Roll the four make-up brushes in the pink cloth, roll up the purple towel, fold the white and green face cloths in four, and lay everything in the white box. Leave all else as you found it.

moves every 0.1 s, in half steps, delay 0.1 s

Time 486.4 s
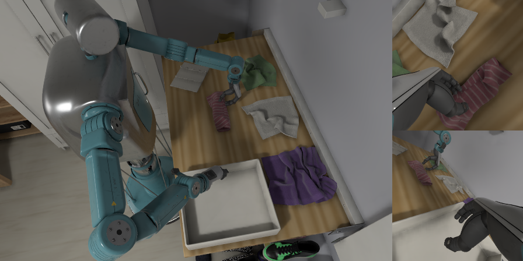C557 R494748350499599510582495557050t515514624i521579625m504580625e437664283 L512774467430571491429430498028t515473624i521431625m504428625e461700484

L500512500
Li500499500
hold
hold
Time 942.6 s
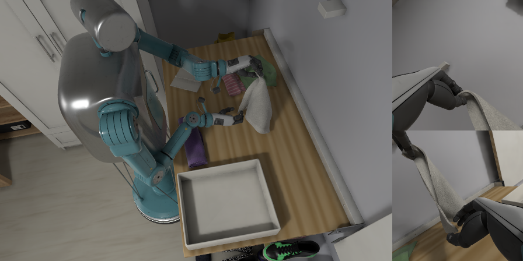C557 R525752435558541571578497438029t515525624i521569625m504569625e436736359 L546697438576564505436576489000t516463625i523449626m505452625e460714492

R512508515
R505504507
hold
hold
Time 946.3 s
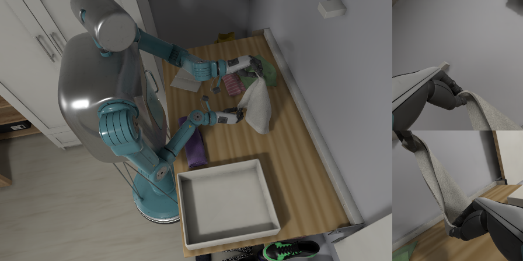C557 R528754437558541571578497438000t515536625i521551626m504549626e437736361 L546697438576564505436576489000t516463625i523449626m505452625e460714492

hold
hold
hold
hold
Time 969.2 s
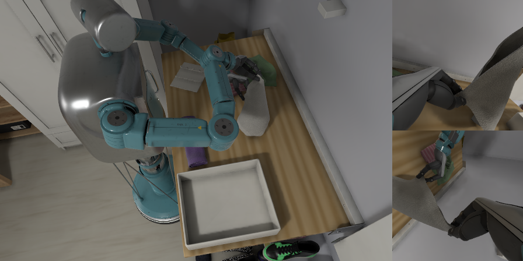C557 R543698435578553466527521594000t517535626i521550625m505547625e505676359 L537754456520541411402501479001t515464626i522446627m504448627e447705525

Lt501488497i499509497m500504498
Lt502479492i498515494m501507496
Lt503470488i498520492m501509495
Lt503470488m501509495
Li499520491
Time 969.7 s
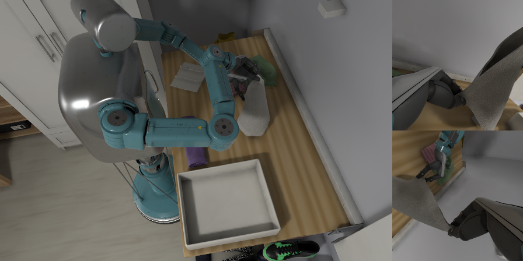C557 R543698435578553466527521594000t517535626i521550625m505547625e505676359 L537754456520541411402502479000t514463626i519447626m504450626e447705525

Li500520491
hold
Li498521491m501509495
hold
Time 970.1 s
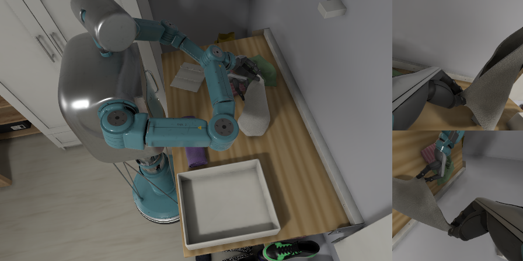C557 R543698435578553466527521594000t517535626i521550625m505547625e505676359 L537754456520541411402501479000t515462626i523447627m504450626e447705525

hold
hold
hold
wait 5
R499502492502502506500 L496494501504500501500
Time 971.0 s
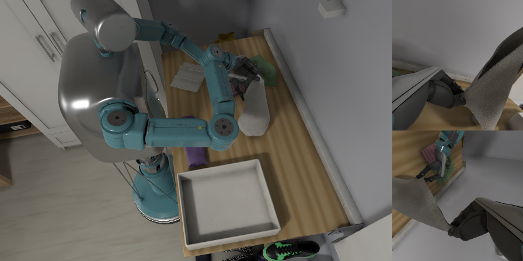C557 R543698435578553466527521594000t517535626i521550625m505547625e505676359 L537754456520541411402502479000t515462626i522447627m505450626e447705525

R496502484507504513500 L493488505511498500500
R496504476513508519500 L488478508516494498500
R496508470518510521500 L485474512520494497500
R494508464523510522500 L483470512522492496500
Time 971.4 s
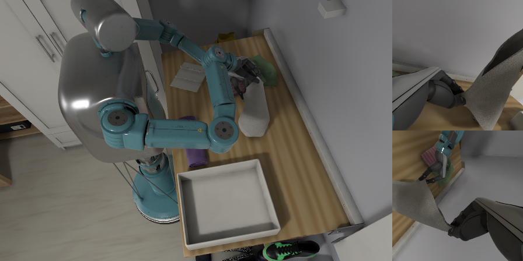C557 R542700432570563467529518594000t517535626i521550625m505547625e504678354 L535752458522548415403504476000t515462626i522447627m505450626e442706528

R494510464525510521500 L484470508522492496500
R494510464524512519500 L482470504522492496500
R492510465526512518500 L484470504524494496500e483500511
R490510465527512516500 L484470502524494496500e487498507
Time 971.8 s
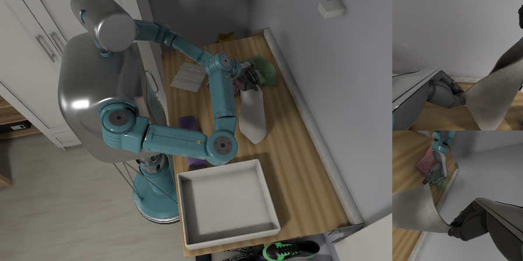C557 R540702424556579475535504594000t517535626i521550625m505547625e502682344 L531745460529563427405511472000t515462626i522447627m505450626e436707530

R492512465526512514500 L486468497523494494500e492502503
R492512465527512511500 L485470493523492492500e493506498
R490514465529514511500 L484472491524492491500
R489514464529514509500 L484470491524494491500
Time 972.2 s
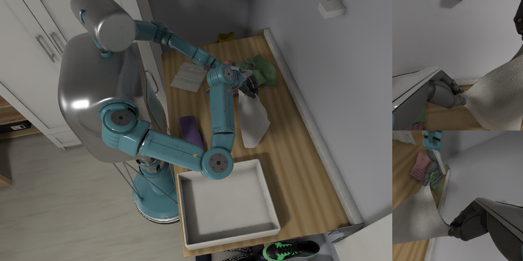C557 R538705417547587487544489589000t516535626i521550625m505547625e497687333 L528739459536572441407521470000t515462626i522447627m505450626e435708530

R487516464528514507500e465520443 L483470489524494491500
R488516466530514506500 L483470489526494489500
R488516466529514504500 L483470489526494489500
R486516467529516503500 L482470492524496489500
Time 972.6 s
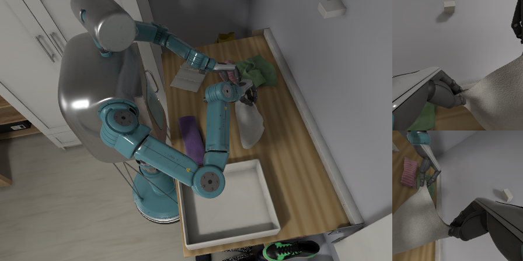C557 R536708411542591500552476582000t516535626i521550625m505547625e488692321 L526734458543578455410532470000t515462626i522447627m505450626e435710528

R485514469528516501500 L484470491524496489500
R485514471527518499500 L484472491526496489500
R485514471527520499500 L483472489525498487500
R486514473527520497500 L483470489525498487500
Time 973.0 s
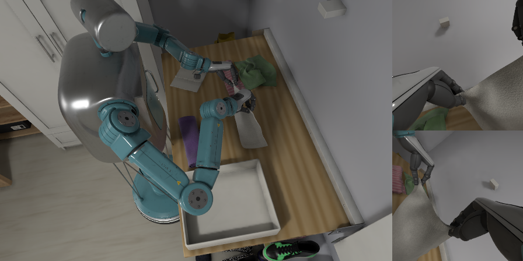C557 R532712405543589515563459566000t516536625i521550625m505547625e478697313 L522727457551581472414546475000t515462626i522447627m505450626e437711526

R484514474526520495500 L483470489526498489500
R483514476525520493500 L483470489526500489500
R483512476525520493500 L483472489526500489500e519498489
R484512478525522493500 L483472489525500487500
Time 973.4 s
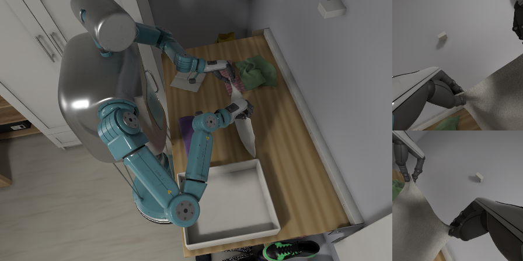C557 R529714400549584524569445547000t516536625i521550625m505547625e467703308 L519721455558580488419556484000t515462626i522447627m505451626e440712523

R482512481523522492500 L485472488525502487500
R486510484516518492500 L488478490520502491500
R490506489513512493500 L492484494515502495500
R495502493 L495492498509502497500
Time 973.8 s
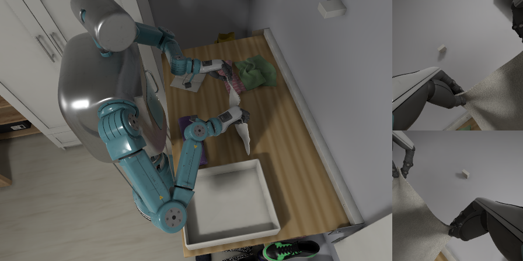C557 R526716396557577528571437531000t515536625i521550625m505547625e458709307 L516716453564577499423564494000t515462626i522447627m505451625e443712521

R499500498502504499500
R500500500 L499500498500500500500
hold
hold
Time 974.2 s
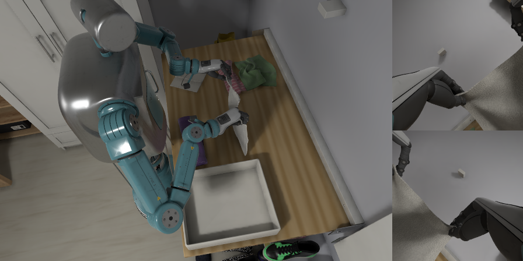C557 R526716396557577528571436529000t515536625i521550625m505547625e457709307 L516716453564577500423564495000t515462626i522447627m505451625e443712521

hold
hold
hold
hold
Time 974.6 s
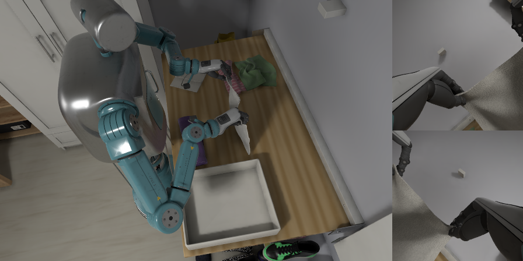C557 R526716396557577528572436529000t515536625i521550625m505547625e457709307 L516716453564577500423564495000t515462626i522447627m505451625e443712521

hold
hold
hold
hold
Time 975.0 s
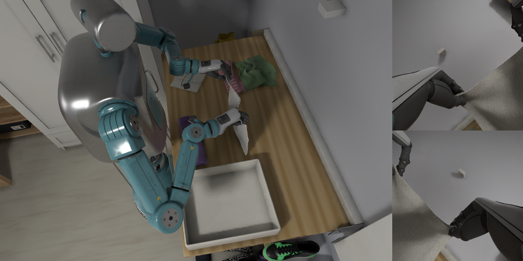C557 R526716396557577528572436529000t515536625i521550625m505547625e457709307 L516716453564577500423564495000t515462626i522447627m505451625e443712521

hold
hold
hold
hold
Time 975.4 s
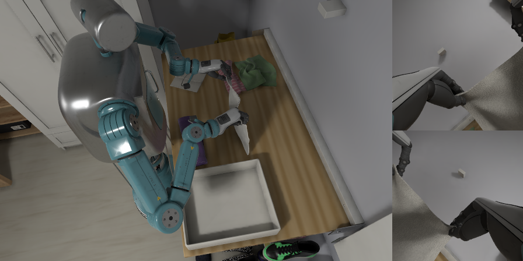C557 R526716396557577528572436529000t515536625i521550625m505547625e457709307 L516716453564577500423564495000t515462626i522447627m505451625e443712521

hold
hold
hold
hold
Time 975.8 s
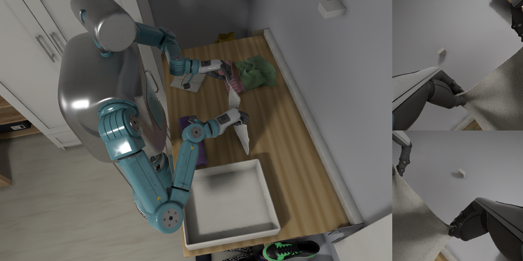C557 R526716396557577528572436529000t515536625i521550625m505547625e457709307 L516716453564577500423564495000t515462626i522447627m505451625e443712521

hold
hold
R492498494497488503500 L492500501501506504500
R482498492494478506500 L482500502503512508500
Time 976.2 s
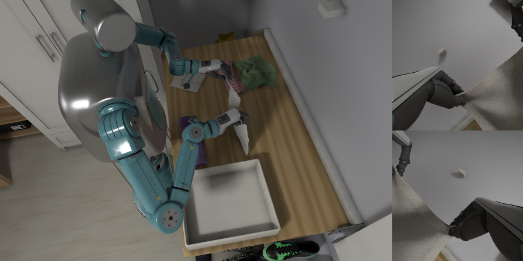C557 R526716396556578529571437531000t515536625i521550625m505547625e457708306 L515716453563577499423563497000t515462626i522447627m505451625e443711521

R477500489490470508500 L473498501505516513500
R477502489488470508500 L471500502505516515500
R481504490490476508500 L479502501504512511500
R489506493496486506500 L488506502503508508500
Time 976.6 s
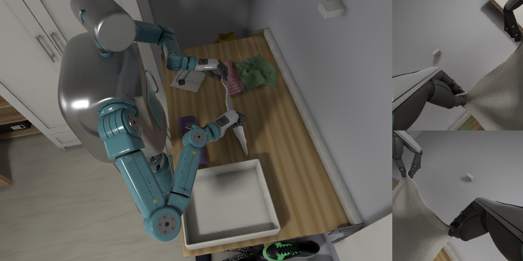C557 R521716394546582533567443548000t516536625i521550625m505547625e458694297 L510716453557582495418557506000t515462626i522447627m505451625e442708526

R499518498499498503500 L499518503501500504500
R507528502499508503500 L509528501501494502500e500506494
R514532503499512503500 L515532501501492502500
R518528504498512501500 L520528503501492502500
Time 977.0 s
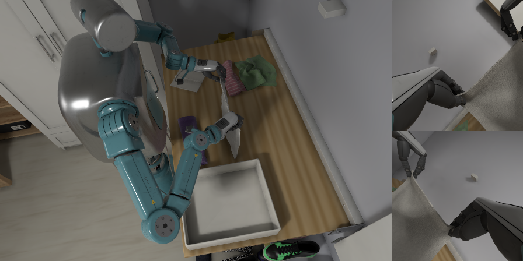C557 R521720394544584532568446549000t516536625i521550625m505547625e457697298 L511720454554584496416555506000t515462626i522447627m505451625e441708526

R525526504498510501500 L523526505499494504500
R527524505497510503500e517522524 L527524503499494504500
R530522506498510505500 L529522504499494504500
R530522506498510505500 L531522504499494504500
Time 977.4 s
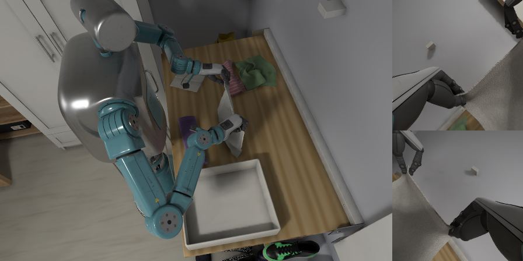C557 R526726395545585527573448544000t516536625i521550625m505547625e460703303 L516726455552585499415552502000t515462626i522447627m505451625e443710523

R528522507498510505500 L529522504499496504500
R525524506497510503500 L527524505499496504500
R525524506499508503500 L525524506501496504500
R525526504499508503500 L525524504501496504500
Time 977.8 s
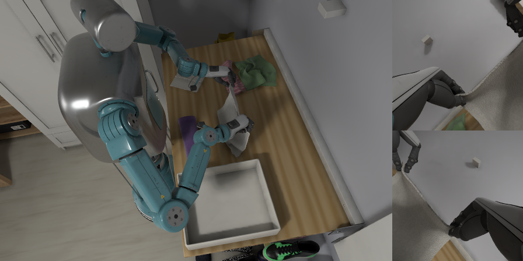C557 R532731396544587522577451540000t516535625i521550625m505547625e462708309 L521731456549587500413549498000t515463626i522447627m505451626e444711521

R525526504499508504500 L524524502499496504500
R525526506498508505500 L525526504499496504500e512498492
R525524506497508503500 L525526504499496504500
R525524506499508503500 L525526504
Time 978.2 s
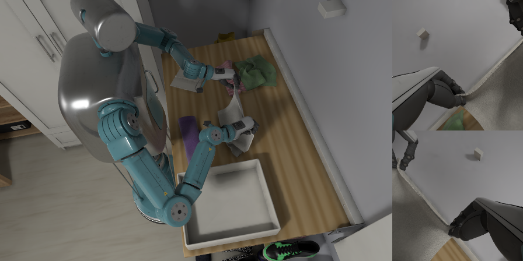C557 R537736397543588519581453536000t515535625i521549625m505547625e464711314 L527736457547588502412547496000t515463626i522447626m505451626e447711519

R523526505499506503500 L525526504499498504500
R523526505499506503500 L525526504501496504500
R525526504499506503500 L525526504501496502500
R525526504499506503500 L525526504501498502500
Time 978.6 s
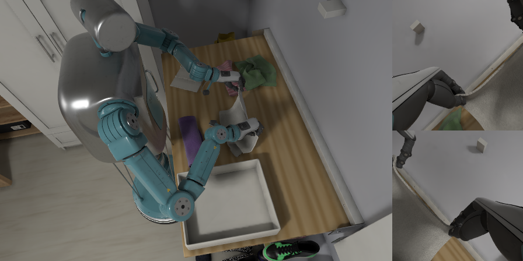C557 R542742398542589516583455532000t515535625i521549625m505547625e466714319 L532742457544590503411544494000t515463626i522447626m505451626e448712516

R525524506499506503500 L525526506499498503500
R525524506 L525524504499498503500
R525524504501504502500 L525524504499498503500
R525526504499506503500 L525524504501498502500
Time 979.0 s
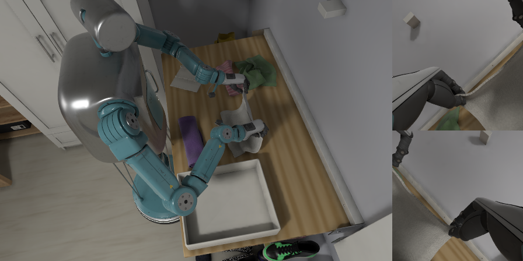C557 R548747399541590514585457530000t515535625i521549625m505547625e468716323 L537747458543590503410543492000t515463626i522447626m505451626e450713513

R525524506e514504521 L525524504501498502500
R525524506498504501500 L525526504501498502500
R525524504501504502500 L525526506
R525524504501504502500 L525524504498498501500e512496487
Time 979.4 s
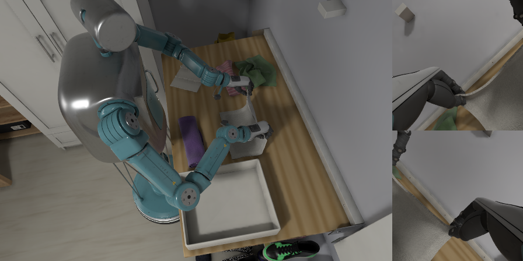C557 R554753400540591512587459527000t515535625i521549625m505547625e470717328 L543753459541591504409541491000t515463626i522447626m505451626e452713510

R520520503 L520518503e511496490
R513516502 L513514502
R507508502 L507508502501500502500
hold
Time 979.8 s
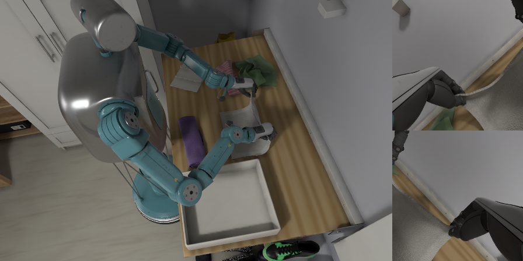C557 R557756400539591512587459526000t515535625i521549625m505547625e471718331 L546756460541591504409541490000t515463626i522447626m505451626e453713508

hold
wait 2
L500500500
R496500499 L496500499
R489500498 L489498500501500497500
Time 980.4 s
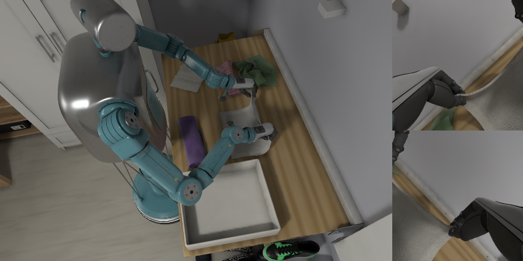C557 R556756400540591512587459526000t515535625i521549625m505547625e471718331 L546756460540591504409541490000t515463626i522447626m505451626e453713508

R480498497501502497500 L481498500
R471498496 L473500501501500496500
R466498495501500496500 L468498499
R464500496501500496500 L466498499501500496500
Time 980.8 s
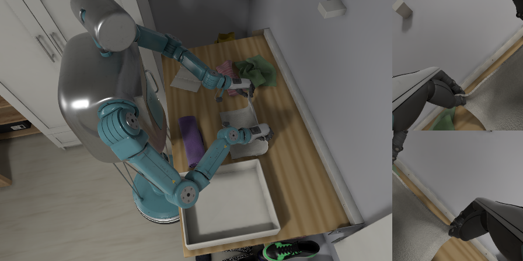C557 R551756400541590512587457525000t515535625i521549625m505547625e467719328 L541756460543590505410543490000t515463626i522447626m505451626e450714511

R464500496501500496500 L468500499501500496500
R466500493501500496500 L467502497501500496500
R466502493502500495500 L467504497501500496500
R466506493e475506483 L467506497501500496500e482506509
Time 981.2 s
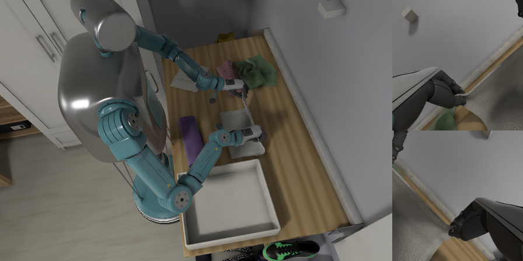C557 R544756398544589513585454525000t515536625i521549625m505547625e461721325 L534756460546589505412546491000t515463626i522447626m505451626e445717513

R466510495501500496500e476504485 L468508494501500496500e484506508
R466514493501500496500 L468512494501500496500
R466516495501500496500 L469516496501500496500
R468516494501500496500 L471516496501500496500
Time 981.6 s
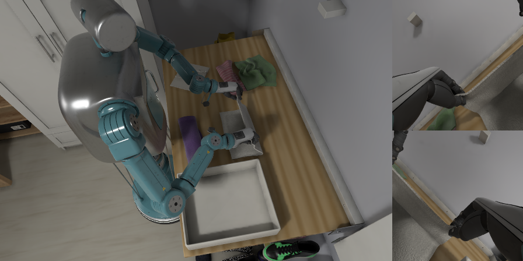C557 R536759397547587513584451524000t515536625i521549625m505547625e455722322 L527759458549587505414549491000t515463626i522447626m505451626e441718514

R470516494 L471518496501500496500
R470518494503500497500 L473520495
R470520494 L473520497501502497500
R471524496501500496500 L473522497501502496500
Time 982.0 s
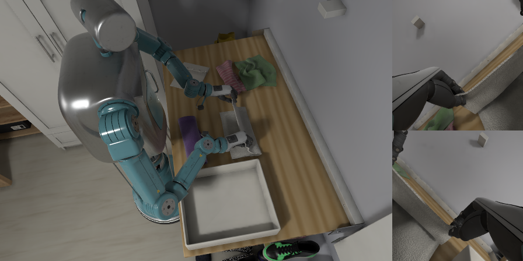C557 R530762396549586515582449524000t515536625i521549625m505547625e448724321 L521762457551586505415552492000t515463626i522447626m505451626e436721514

R475526496 L476524498501502496500
R475526496501500497500 L478528497
R477526495 L480528497e491504499
R479528495 L480528497
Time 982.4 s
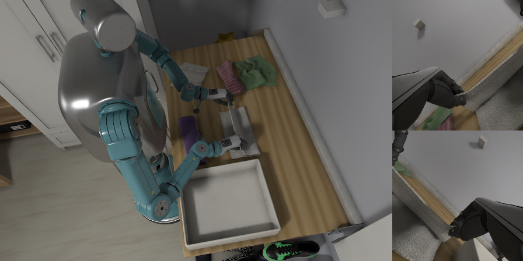C557 R525768395551585515582447524000t515536625i521549625m505547625e442725321 L516768457553585505416553492000t515462626i522447626m505451626e432723513

R482530496e485504501 L482528498
R482530498 L483530495
R484528497 L486528497
R489522498 L489522498
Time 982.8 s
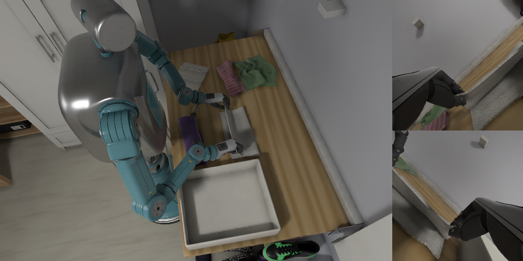C557 R522773394551585515582447524000t515536625i521549625m505547625e438726322 L514773456553585505416553492000t515463626i522447626m505451626e430724512

R493514498 L494514500
hold
L500502500
hold
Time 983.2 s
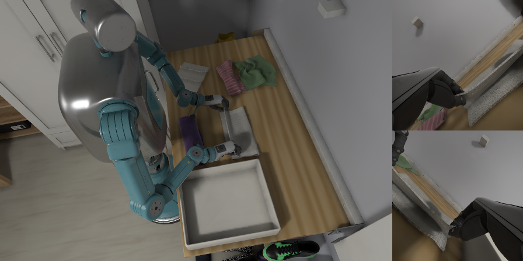C557 R521775394551585515582447523000t515536625i521549625m505547625e437727323 L513775456553585505416553492000t515463626i522447626m505451626e430725511

hold
R504492501 L503494501
R510486503 L508486504
R517478505 L513476506
R521474505 L515472505
